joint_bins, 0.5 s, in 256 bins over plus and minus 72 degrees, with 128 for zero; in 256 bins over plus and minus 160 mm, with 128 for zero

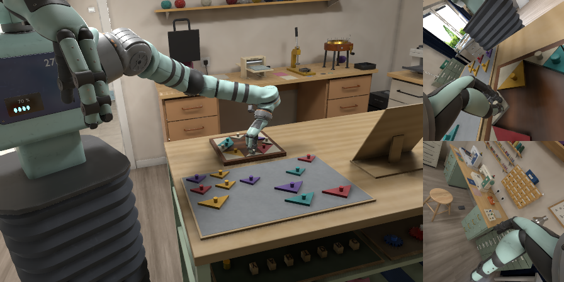R joints 122 48 -92 95 -116 86 -131, 503 -43 442, -1 0 -100, 100 0 -1, 81, tips 13 -10 103, 18 89 104, 3 90 105. L joints -26 57 30 59 138 -123 -85, 94 632 33, 0 0 -100, -25 97 0, 3, tips 13 -31 105, 20 -45 106, 5 -49 105. Torso joints 368. Base. Camera 829 -135 522, -73 57 -39, 64 77 -6

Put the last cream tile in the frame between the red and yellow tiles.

128 128 128 128 128 128 128 255 128 128 128 128 128 128 128 128 128 128 128 128 128 128 128 128 0 128 128 128 128 128 128 128 128 128 128 128 128 128
